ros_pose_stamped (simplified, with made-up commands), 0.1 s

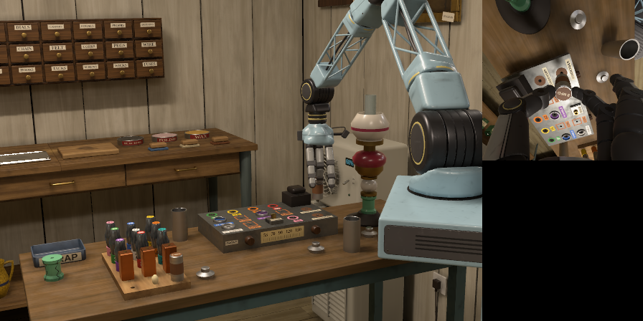R 462 -568 190, -2 4 -100, -33 94 4, 26, tips 0 -24 175, 30 95 176, 0 25 178, -30 106 171. Base. Camera 44 1346 669, 33 -92 -21, -94 -33 -3
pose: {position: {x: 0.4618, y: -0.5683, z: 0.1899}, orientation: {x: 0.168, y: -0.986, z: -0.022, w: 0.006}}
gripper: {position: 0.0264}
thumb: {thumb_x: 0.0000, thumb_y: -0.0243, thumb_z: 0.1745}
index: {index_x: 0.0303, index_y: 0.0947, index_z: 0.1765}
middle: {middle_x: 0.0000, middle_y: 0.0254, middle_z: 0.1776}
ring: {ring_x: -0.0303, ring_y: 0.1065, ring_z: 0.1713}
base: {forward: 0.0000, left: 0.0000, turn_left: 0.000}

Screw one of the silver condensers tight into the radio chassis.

pose: {position: {x: 0.4619, y: -0.5678, z: 0.1667}, orientation: {x: 0.168, y: -0.986, z: -0.020, w: 0.007}}
gripper: {position: 0.0119}
thumb: {thumb_x: 0.0000, thumb_y: 0.0157, thumb_z: 0.1530}
index: {index_x: 0.0303, index_y: 0.0949, index_z: 0.1761}
middle: {middle_x: 0.0000, middle_y: -0.0362, middle_z: 0.1342}
ring: {ring_x: -0.0303, ring_y: 0.1083, ring_z: 0.1704}
